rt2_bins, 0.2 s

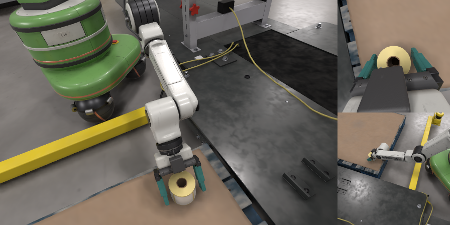R 678 -508 57, 38 -47 -80, -78 -62 0, 94. Camera 773 -711 583, -32 64 -70, 93 35 -11

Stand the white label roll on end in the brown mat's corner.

0 125 133 137 128 128 128 0
